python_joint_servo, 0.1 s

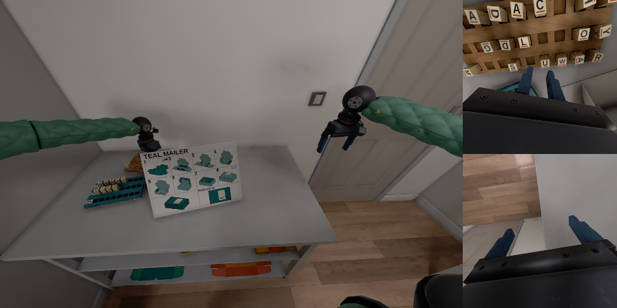R joints 58 82 -51 120 -90 98 -144, 601 -518 1081, 0 0 -100, 0 100 0, 110. L joints 95 44 -114 85 -85 70 8, 877 322 899, -1 0 -100, -53 -85 0, 28. Torso joints 707. Base. Camera 147 -15 1477, 77 -11 -63, -15 -99 0
right.servo_j([1.020, 1.437, -0.897, 2.086, -1.573, 1.711, -2.517])
right.gripper.move(0.110)
left.servo_j([1.660, 0.769, -1.983, 1.489, -1.476, 1.228, 0.136])
left.gripper.move(0.028)
torso.move(0.707)
base.move(0.000, 0.000, 0.000)

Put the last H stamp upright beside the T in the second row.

right.servo_j([1.018, 1.438, -0.897, 2.087, -1.574, 1.709, -2.517])
left.servo_j([1.658, 0.695, -1.992, 1.426, -1.452, 1.215, 0.299])
torso.move(0.708)
